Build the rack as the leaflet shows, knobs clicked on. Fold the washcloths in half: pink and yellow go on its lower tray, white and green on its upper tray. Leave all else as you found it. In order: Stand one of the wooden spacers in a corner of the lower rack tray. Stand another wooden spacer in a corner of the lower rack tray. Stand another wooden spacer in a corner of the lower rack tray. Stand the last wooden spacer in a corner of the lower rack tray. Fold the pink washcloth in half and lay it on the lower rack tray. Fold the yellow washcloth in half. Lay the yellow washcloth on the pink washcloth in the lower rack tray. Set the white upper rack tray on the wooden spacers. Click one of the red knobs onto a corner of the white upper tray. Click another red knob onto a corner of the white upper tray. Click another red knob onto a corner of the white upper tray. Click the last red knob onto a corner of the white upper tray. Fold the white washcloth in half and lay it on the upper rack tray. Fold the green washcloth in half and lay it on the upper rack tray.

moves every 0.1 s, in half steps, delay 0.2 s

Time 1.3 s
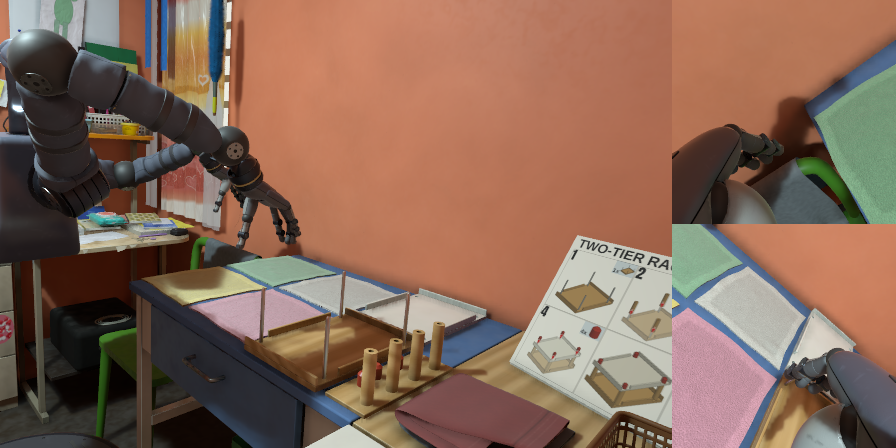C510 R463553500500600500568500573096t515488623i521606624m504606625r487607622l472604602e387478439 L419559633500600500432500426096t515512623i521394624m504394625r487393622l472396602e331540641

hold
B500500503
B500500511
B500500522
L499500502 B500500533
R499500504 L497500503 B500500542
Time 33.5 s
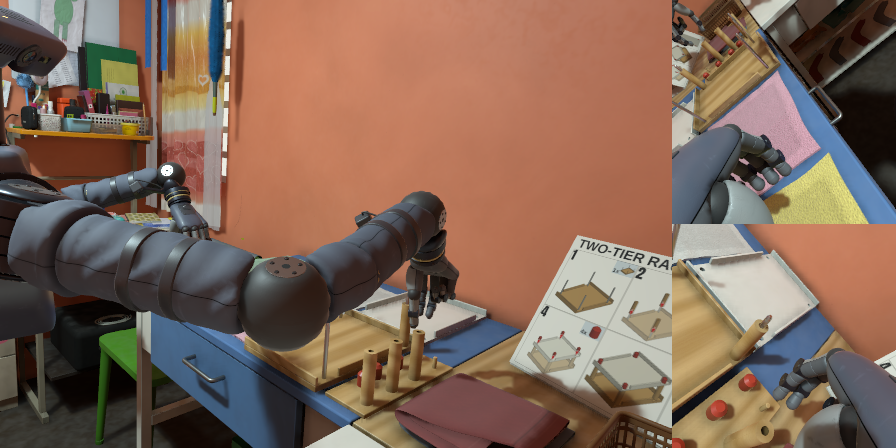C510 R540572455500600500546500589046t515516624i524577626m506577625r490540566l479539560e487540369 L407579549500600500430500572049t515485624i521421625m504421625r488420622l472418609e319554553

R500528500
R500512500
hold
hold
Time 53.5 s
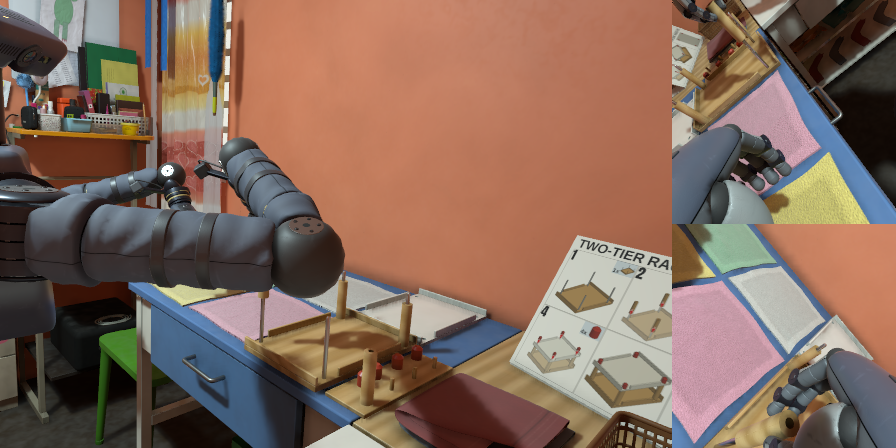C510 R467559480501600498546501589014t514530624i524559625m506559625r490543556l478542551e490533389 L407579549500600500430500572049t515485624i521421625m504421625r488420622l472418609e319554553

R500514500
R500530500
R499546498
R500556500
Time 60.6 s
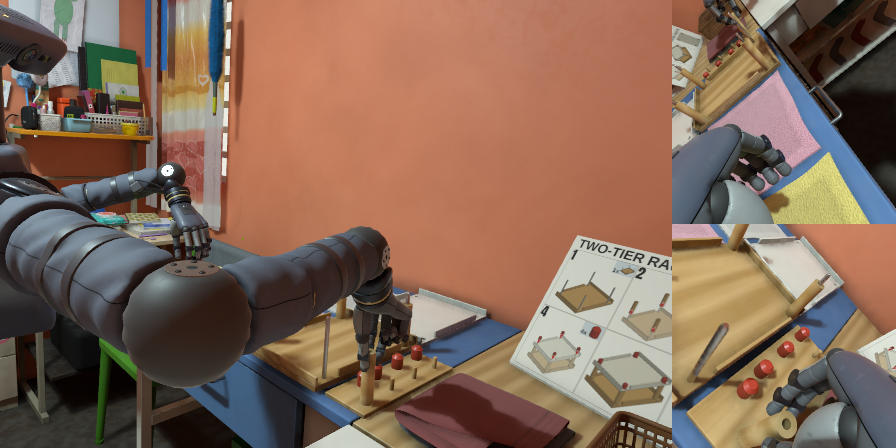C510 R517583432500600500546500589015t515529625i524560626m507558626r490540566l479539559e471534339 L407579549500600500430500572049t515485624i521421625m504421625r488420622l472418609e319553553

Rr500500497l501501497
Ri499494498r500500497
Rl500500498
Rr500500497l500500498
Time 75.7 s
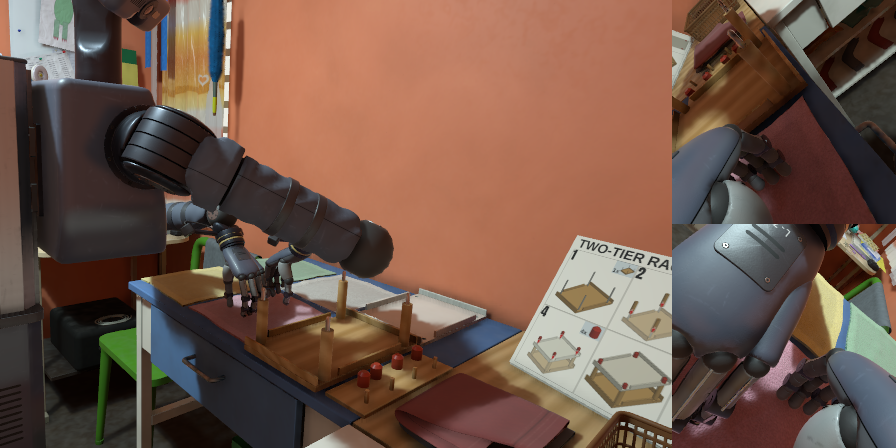C510 R469596533500600499431501572049t515515625i521579625m504579625r488580621l473582610e512541443 L448597515500600500431500572049t515485624i521421625m504421625r488420622l472418609e362558568

L499502498
hold
hold
hold
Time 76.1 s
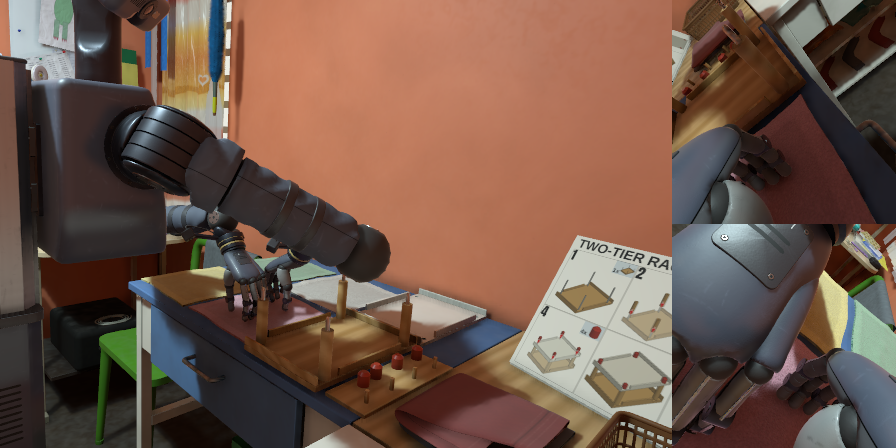C510 R468599533500600500431500572049t515515625i521579625m504579625r488580621l473582610e511543443 L449599514500600500431500572049t515485624i521421625m504421625r488420622l472418609e363559567

R500502500 L500502500
R500506500 L500504500
R500506500 L500506500
R500506500 L500506500
R500506500 L500506500
R500506500 L500506500
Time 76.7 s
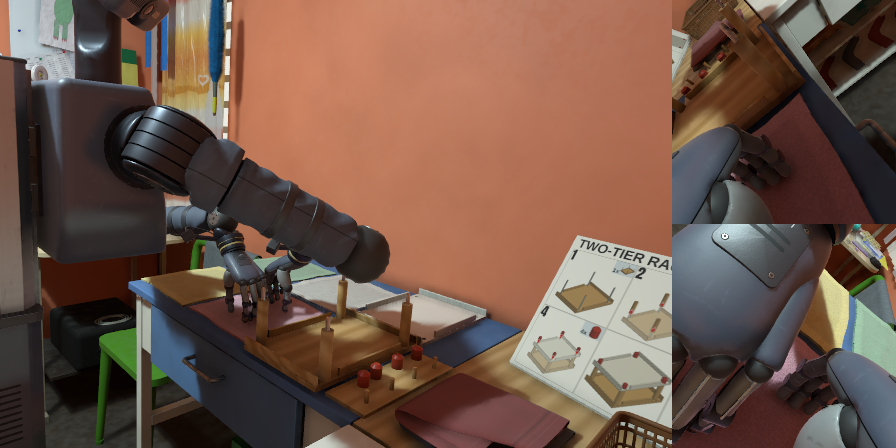C510 R469600533500600500431500572049t515515625i521579625m504579625r488580621l473582610e511543443 L449600514500600500431500572049t515485624i521421625m504421625r488420622l472418609e363559567

R500504500 L500506500
R500504500t500503500i500497500m500497500r500497500l500497500 L500508500t500497500i501503500m500503500r500504500l500503500
R500506500t501510499i500495500r500494500l500493500 Lt501489499i500505500m500502500r500506500l500506500
Rt501520496i500490499m500495499 Lt502477496i500511498m500505499
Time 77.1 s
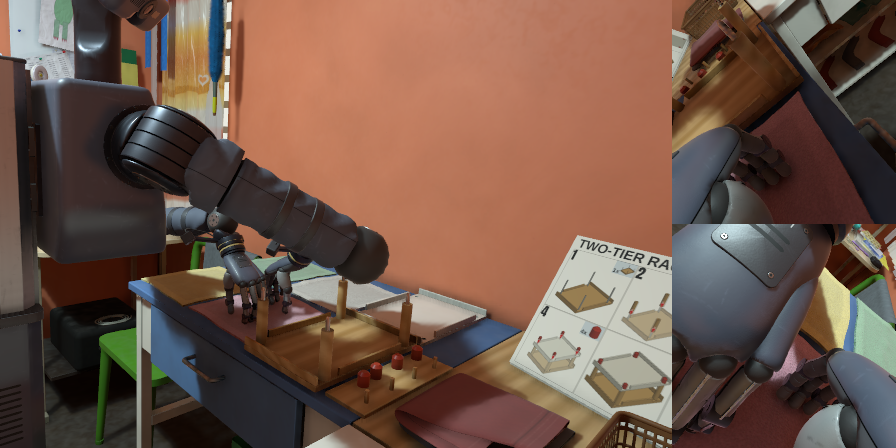C510 R468601533500600500431500572049t515515625i521579625m504579625r488580621l473582610e511544443 L449601514500600500431500572050t515486624i521421625m504421625r488420622l472418609e363559567

Rt502527494i500487498m500493498r500495500l500496500 Lt502470493i500516498m500508499r500504500l500504500
R502506499t502525493i500486497m500491498r500496500l500496500 Lt502472492i500518497m500510499r500504500l500504500
R502506499500500500500t501513497i500490498m500492499r500495500l500495500 Lt501485496m500509499r500506500l500506500
Rt500500501i500495500m500494500r500494500l500494500 L497506503501500502500t498522506i500493501m500499501r500499500l500499500
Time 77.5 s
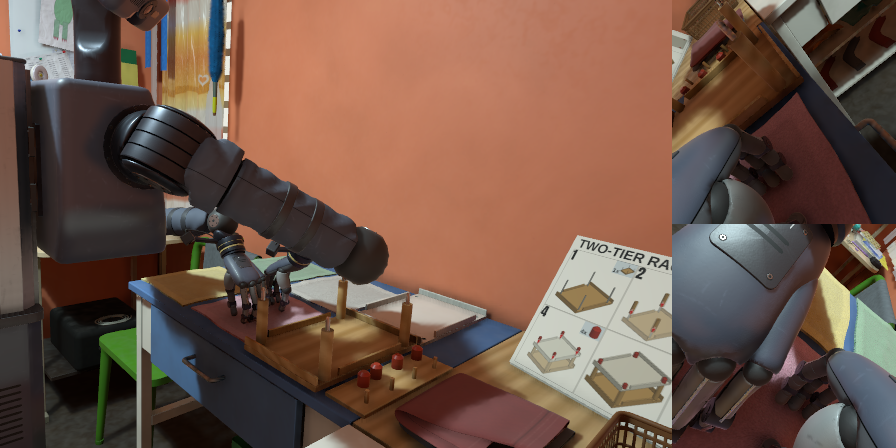C510 R468601533500600500431500572027t516531622i521572625m504575624r488574622l473576610e510544443 L449601514501600500431501572025t516467621i521429624m504425624r488425622l472424609e363559566

Rt499492504i500499501r500494500l500495500 Lt498530508i500488502m500496502
R500500500500500500500i500499500m500496500r500494500l500495500 L500500500500500500500t498528505i500487502m500495502
Rt499496501i500498500m500496500l500496500 Lt499518502i501488502m499496502
R502502499t499500500m500496500r500497500l500497500 Lt500514501i501491501m499496501
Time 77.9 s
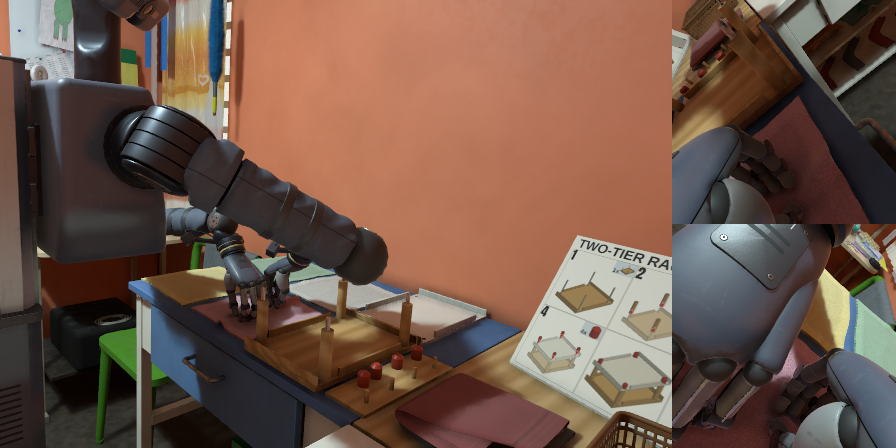C510 R468601534500600501431499572012t517540620i521565624m504570624r488567622l472569610e510544443 L449601514501600500431501572023t515469623i521433624m504429624r488427622l472425609e362559566

Rt500501500i500498500 Lt500510501m499496501
Rl500498500 Li500495501m500496501
Rm500497500r500499500 Lm500496501
R502504499t500498501i500500501m500498500r500501500l500501500 L499506502i500500501
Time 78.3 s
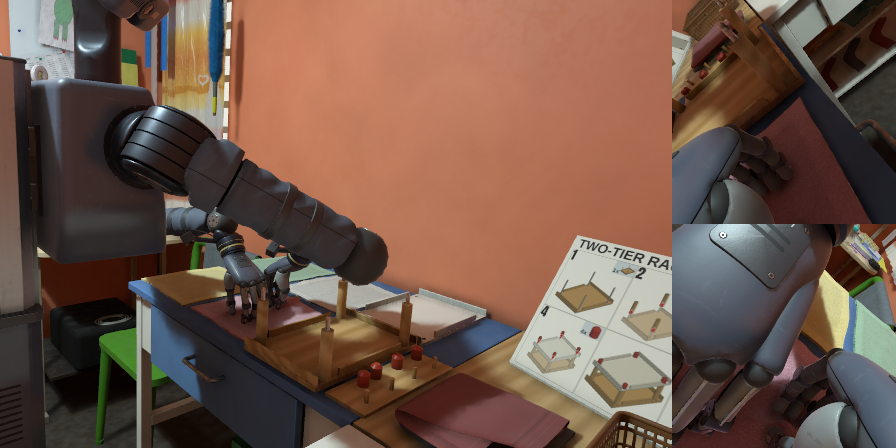C510 R468601534499600501431499572014t516537622i521564624m504567625r488563622l472565610e510544443 L449601514501600500431501572039t515481624i521425625m504428625r488426622l472424609e363559566

R502506499t499493502i500502501m500499500r500504500l500504500 Lt500506500i500501500
Rt499490502i500504501m500501500r500505500l500505500 Lt500503500i500502500
Rt499498502i500498501m500496501r500495500l500494500 L501508502t500502500i500503499
Rr500495500l500494500 Lt500501500i500504499m501498501
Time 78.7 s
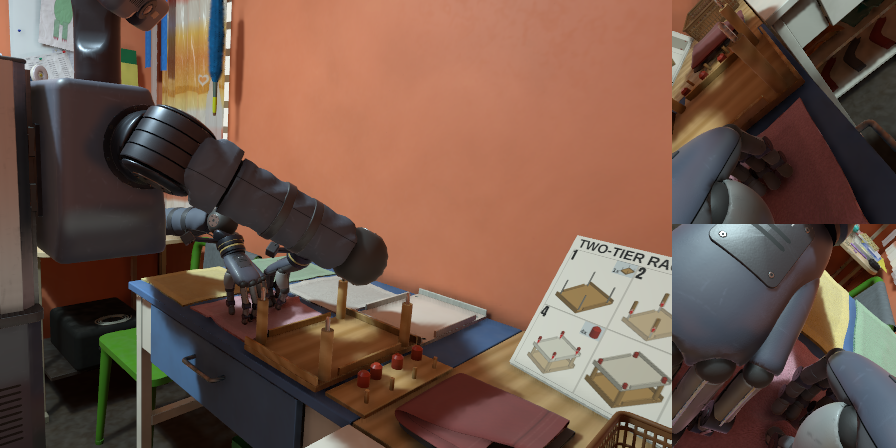C510 R468601534500600501431499572014t516536622i521563625m504566625r488564622l472566610e510544443 L449600514501600500431501572045t515485625i521422626m504426626r488426622l472424609e363559566

R502508499i500497501m500495500r500495500l501494499 Lt500499500
Rt500504500i500495500m500498499r500495500l501493499 Lt500498500i499504499
Rt500505500i500494500m500499499r500495500 Lt500498500i499504499m500499500
R503508497t500506500i500493500r500495500 Lt500497500i499504500
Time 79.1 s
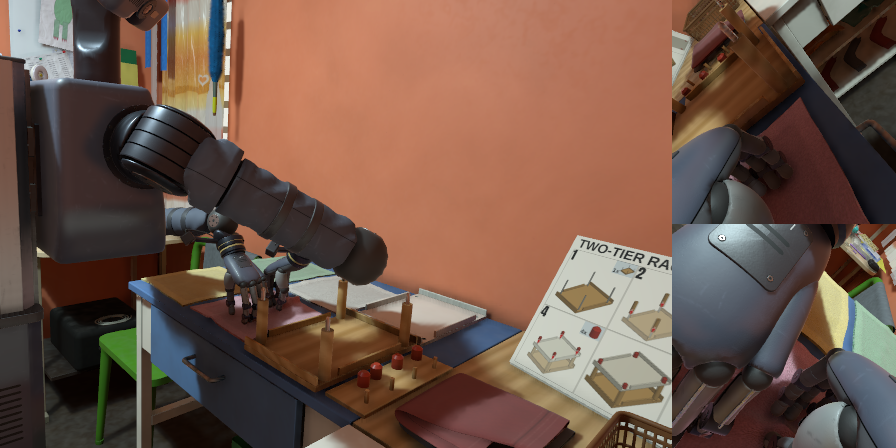C510 R468601534499600501431499572016t515533625i521561626m504565626r488561622l472561609e510544443 L449601514501600500431501572045t515485625i521424626m504425626r488426622l472424609e363559566

Rt500503499i500496499m500498500l500501500 Lt499496500i500504500
R504508499t501520493i500486495m500493498r500497500l500500501 Lt499495500
Rt504534483i499478490m500488496l500499500 Lt499494500m500500501
Rt505538478i498474488m500487495l500498500
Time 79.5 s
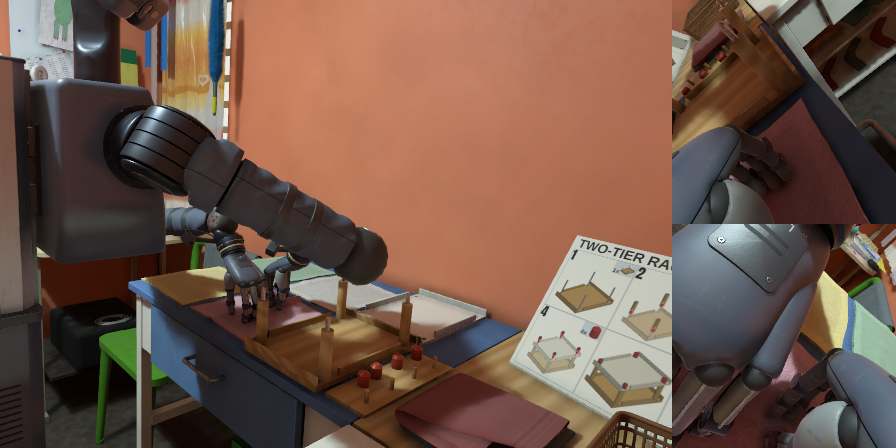C510 R468601534499600501431499572013t515535625i521560627m504565625r488555622l473556609e510544443 L449601514501600500431501572043t515484625i521426625m504425625r488426622l472424609e363559566

Rt505533480i498476489 Lt499493499m500501500
Lt500493499
Rr500499500 Lt500492499i500503500m500501500
Rt505532481i497475489l500499500 Lt500493499
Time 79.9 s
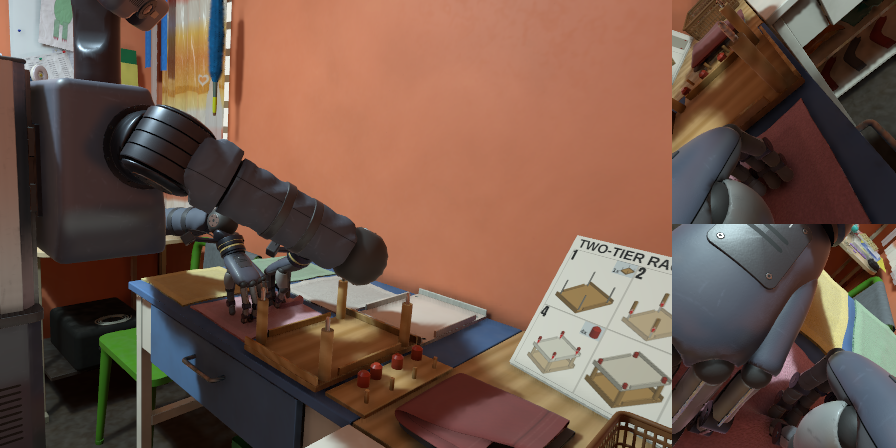C510 R468601534499600501431499572000t516544622i522557626m504558624r488553622l472555609e510544443 L449600514501600500431501572042t515483625i521427625m504425626r488426622l472424609e363559566

Rm501492497r500499500 Lm500502500
R501508498t505533481r500499500 Lt500494499
Rt505533480i497475488r500499500l500499500
Rm501491496r500499500
Ri497474488 L499508502
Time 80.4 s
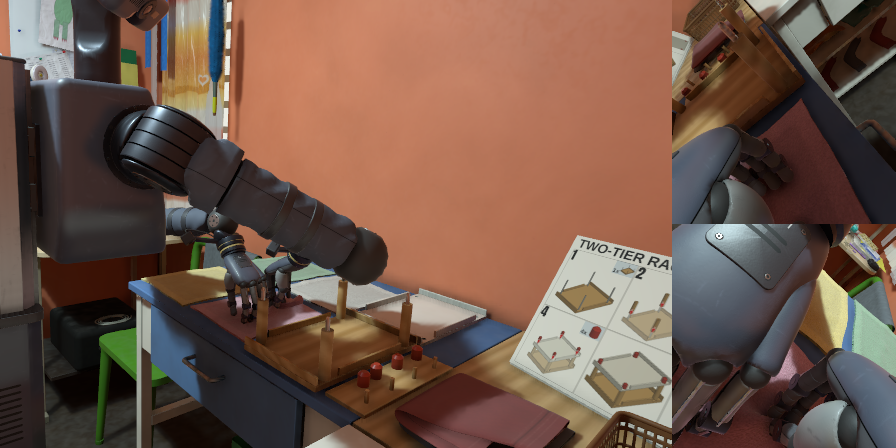C510 R468601534499600501431499572000t516545622i522557626m504557624r488552622l472554609e510544443 L450601514501600500431501572036t515478624i521427626m504426626r488426622l472424609e363559566

Lt501498500m500502500
Li501502499
R501508498r500499500 Lt501499500
Rt505534480
Lt501500500i500501500
hold
Lm500502499
R499508498t505534479l500499500 Lt501501500
Li500499500
hold
R499506498 L497508503t501502500
hold
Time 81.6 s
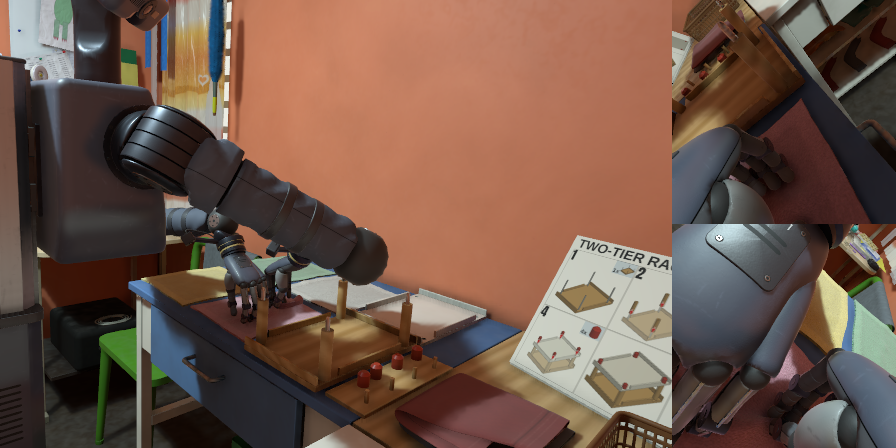C510 R468601534500600501431499572000t516545623i522557627m504557624r488550622l472552609e510544443 L450601514501600499431501572035t515478624i521428625m504427625r488426622l472424609e363559566

R499508498 Li499499501
Lt501503501
Lm500502500
L499510502i499498500
Lt502504501
L499508502m500501501
Lt502504501
Li500497501
Lt502505501
L497508503
Li501497500
Lm499500500
Lm499499500
Lt502506500
Lm500499500
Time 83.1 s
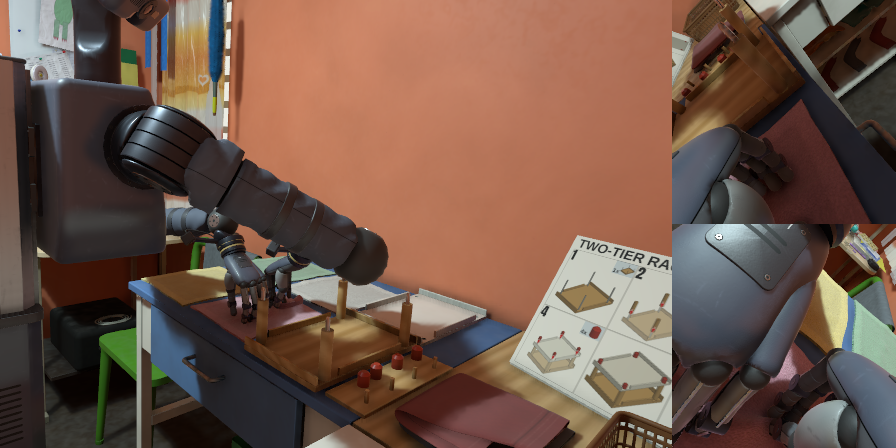C510 R468601534500600501431499572000t516545623i522557627m504557624r488550622l472552609e510544443 L450601514501600500431501572036t515479625i521427626m504428626r488426622l472424609e363559566

hold
hold
Lm500499500
hold
hold
Li500499500
hold
hold
Lm501498500
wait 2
Lt501510501i500496500m500494501r500496500l500496500
Lt501511501i500495500
Lt501512501i500495500m500494501
Li500495501
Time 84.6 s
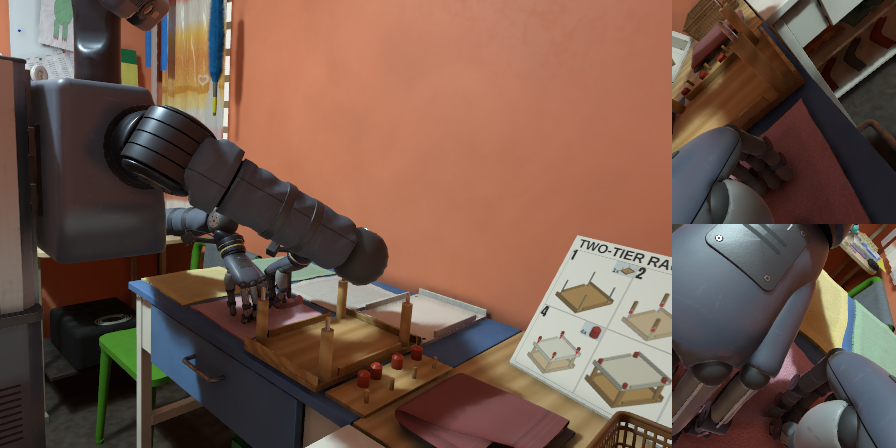C510 R468601534500600501431499572000t516545623i522557627m504557624r488550622l472552609e510544443 L450601514501600500431501572040t515480624i521425625m504424625r488424622l472422609e363559566

Lt500499501i500503501m500503501r500505500l500505500
Lt500496500i500504500m500504500
Lt500495500i500506500m500505500r500505500
Lt500494499i500507499m500506499r500505500l500505500
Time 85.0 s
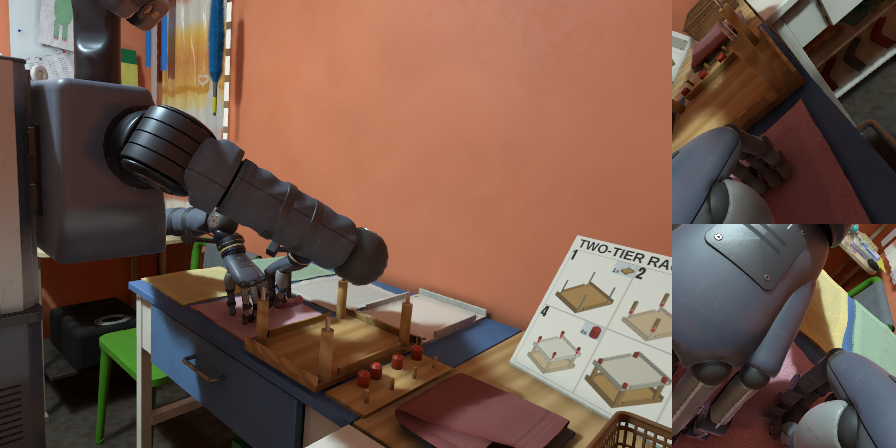C510 R468601534500600501431499572000t516545623i522557627m504557624r488550622l472552609e510544443 L450600514501600500431501572043t515481625i521423626m504423626r488425622l472423609e363559566

Lr500505500l500505500
Lt500499500i500507500m500505500r500505500l500505500
Lm500505500r500505500l500505500
Li500506500m500505500r500505500l500505500
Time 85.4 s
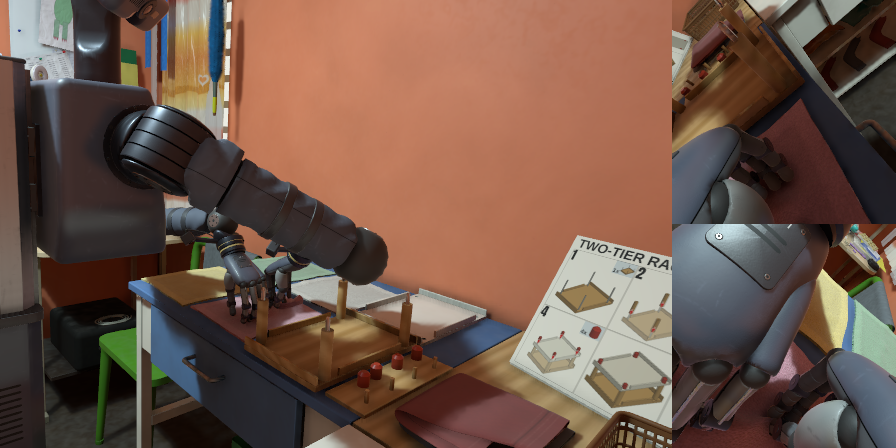C510 R468601534500600501431499572000t516545623i522557627m504557624r488550622l472552609e510544443 L449601514501600500431501572037t515480625i521427625m504428625r488431622l472429609e363559566

Li500508499m500506499r500505500l501506500
Li500509499m500506499r500505500l501506500
Lt500498499i500503499m500505500r500505500l500506500
Lm500505500r500505500l500505500
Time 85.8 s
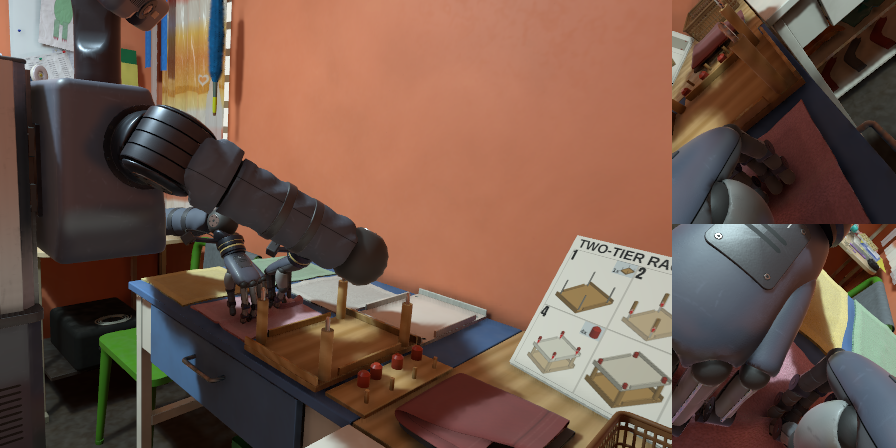C510 R468601534500600501431499572000t516545623i522557627m504557624r488550622l472552609e510544443 L450600514501600500431501572034t515481625i521431626m504432625r488437622l472436609e363559566

Lm500505500r500505500l500505500
Lm500506500r500505500l500506500
Lt501488499i500505499m500503499r500497500l500496500
Lt502472493i499513496m500507496
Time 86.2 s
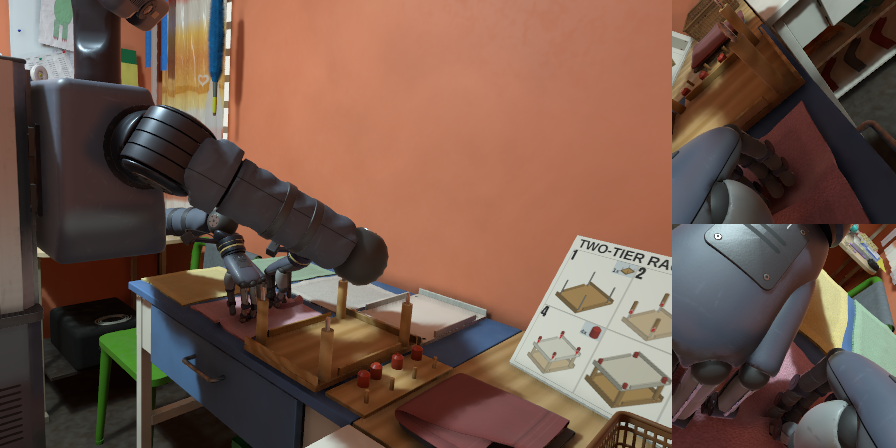C510 R468601534500600501431499572000t516545623i522557627m504557624r488550622l472552609e510544443 L450601513501600499431501572032t515481624i521432625m504435626r488443622l472443609e363560566

Lt504459485i499521493m500512495r500496500l500495500
Lt504464483i499520493m500513495r500501500l500500499
Lt503476488i499516494m500510497r500503500l500503500
L499506502t504476488i499517494m501511497r500504500l500503500
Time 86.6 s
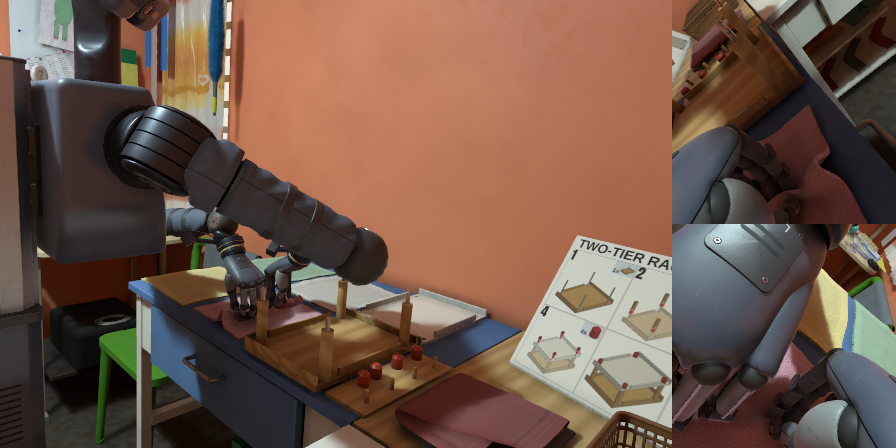C510 R468601534500600501431499572000t516545623i522557627m504557624r488550622l472552609e510544443 L449601514501600500431501572002t516459620i521441623m504441623r488440622l472439609e363560566

L499508502t504475487i500518493m501511496r500504500l500504500
Lt504474487i500519493m501512496r500504500l500504500
Lt504473485i500520492m500513495r500504500l500504500
Lr500504499
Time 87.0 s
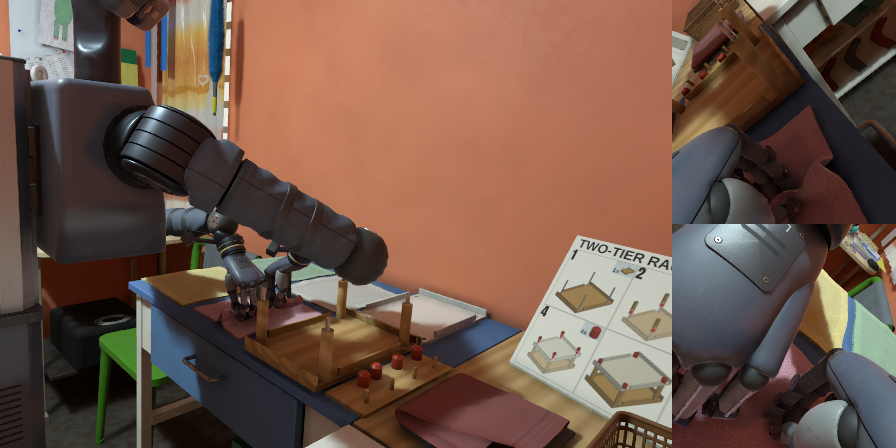C510 R468601534500600501431499572000t516545623i522557627m504557624r488550622l472552609e510544443 L450601514501600499431501572001t516459620i520443624m504442624r488444622l472442609e363560566

Lt505472485i502520492m501513495r500504499l501502500
Lt506471485m502513495
Lt505470484i501521491m502514495r500504499l500502500
Lt503469483l500502500
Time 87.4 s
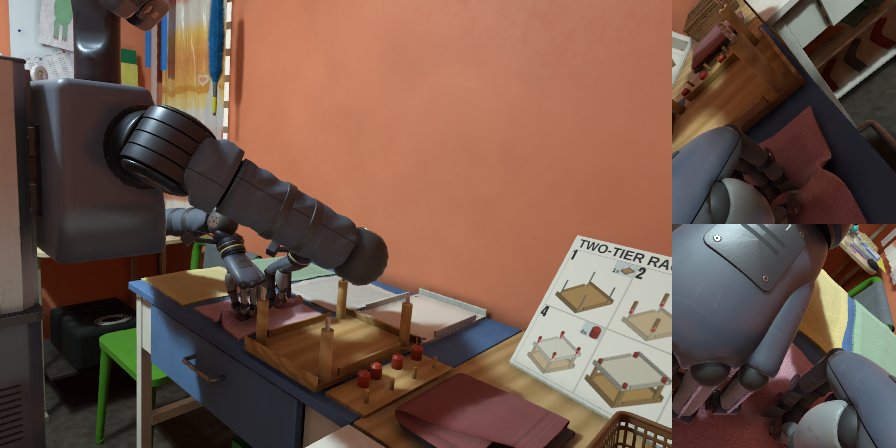C510 R468601534500600501431499572000t516545623i522557627m504557624r488550622l472552609e510544443 L450601513501600499431501572000t515459621i519443624m503444625r487446622l472446609e363560566

Li496521491m500515494r500504499l500502500
hold
Lt504468482i499522490l500501500
R499504498 L495508503t504467482i500522490m500515493r501504499l500502500
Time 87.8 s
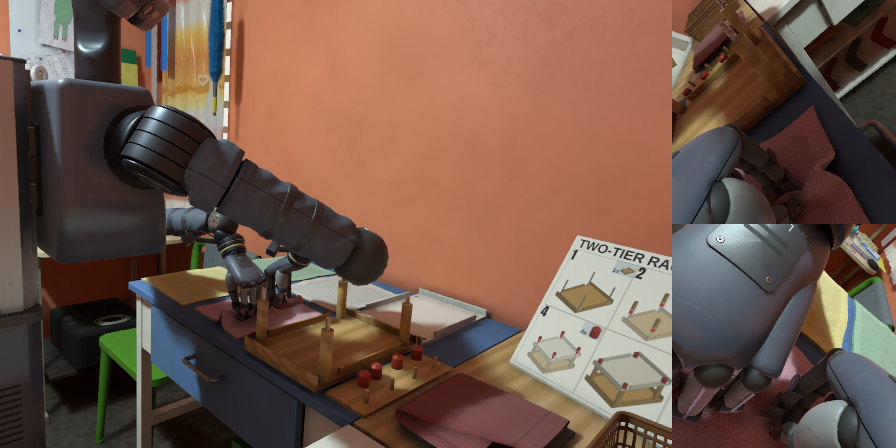C510 R468601534499600501431499572000t516545623i522557627m504557624r488550622l472552609e510544443 L450601514502600499431502572000t516460622i519445625m505445626r487449622l472449609e363560566

R499502498 L495506503
R499496498 L494500502
R499488498 L494492500t503466481i498522489
R500478500 L494482500
R501470502 L498472501i498523489
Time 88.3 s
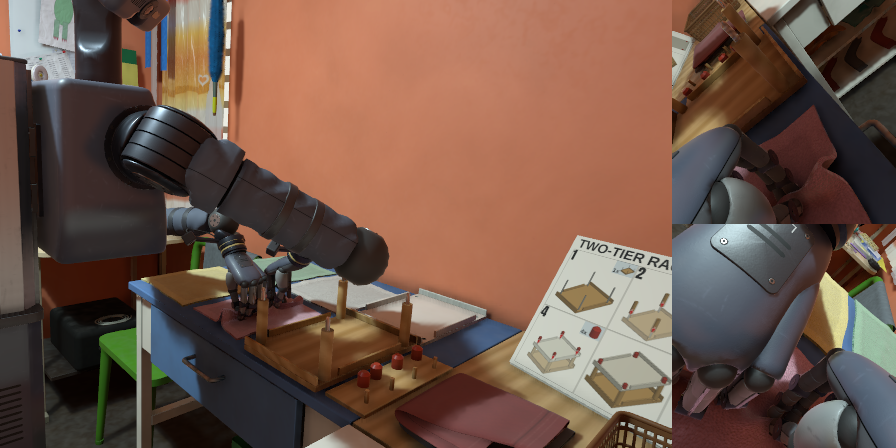C510 R468600534500600501431499572000t516545623i522557627m504557624r488550622l472552609e510544443 L450600514501600500431501572000t518460622i521445625m509446626r487450622l472451609e363559566

R501464502 L500466500
R501458502 L499460498
R500456500 L500456500t503465481m496515493
R500454500 L500452500
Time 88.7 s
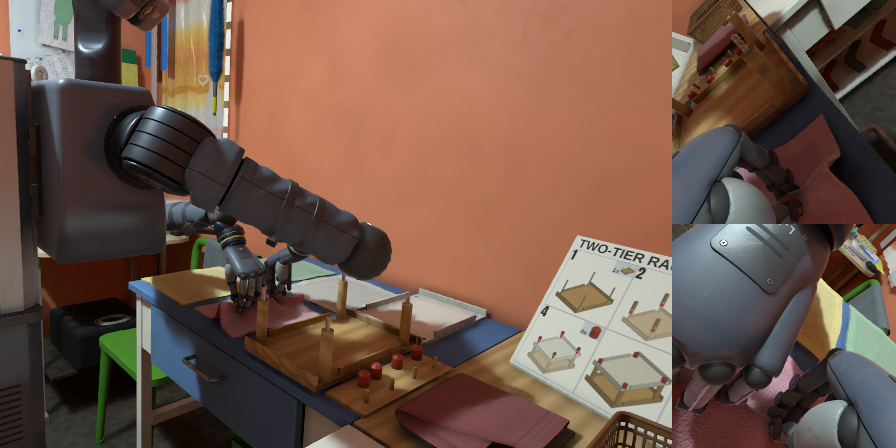C510 R468594534500600501431499572000t516545623i522557627m504557624r488550622l472552609e512542443 L449595514501600500431501572000t518461622i521446626m509447626r487451622l472451609e364558568

R500450500 L499452498
R500450500 L501452498m496515492
R500452500 L502452499
R500452500 L500452500t503464480
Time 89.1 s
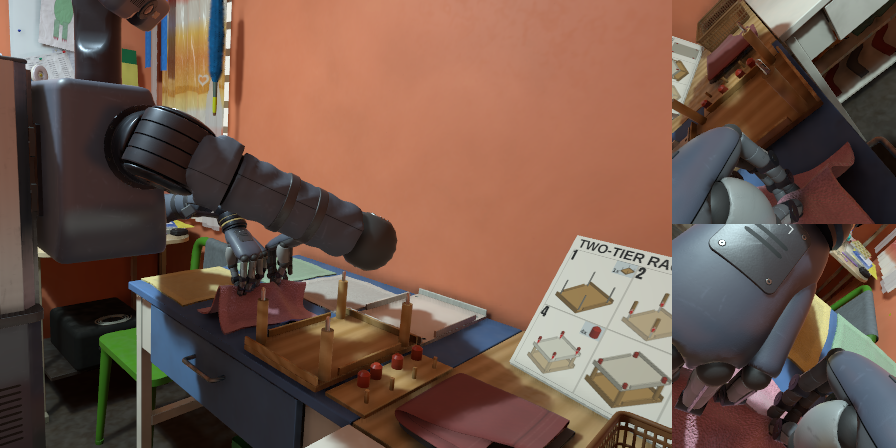C510 R468585534500600501431499572000t516545623i522557627m504557624r488550622l472552609e513537443 L449586514501600500431501572000t518461623i521445626m509447627r487451622l472451609e367554570

R500452500 L500450500
R500452500e508470506 L500450500i498524488
R501450502 L500452500
R500452500 L499452498
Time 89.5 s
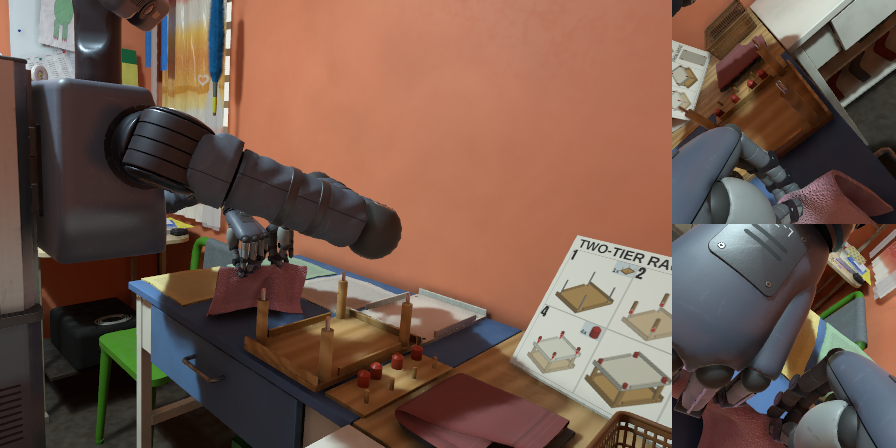C510 R468573534500600501431499572000t516545623i522557627m504557624r488550622l472552609e515533444 L450573514501600500431501572000t518460623i521445626m508447627r487451622l472451609e370550572

R498452501 L501452498
R500452500 L502452499
R500452500 L500452500
R500450500 L500450500
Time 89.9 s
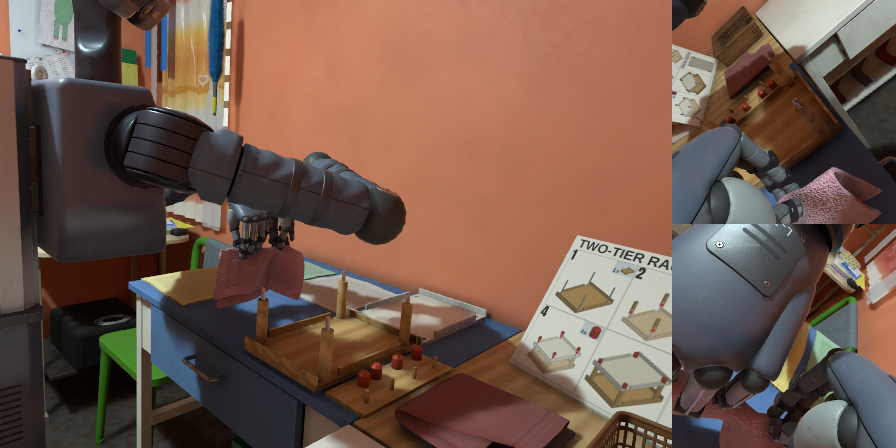C510 R468562534500600501431499572000t516545623i522557627m504557624r488550622l472552609e516527446 L450563514501600500431501572000t518460623i521445626m508447627r487451622l472451609e375545574

R500452500 L500450500
R501452502 L500452500
R501454502 L500454500
R500458500 L500458500
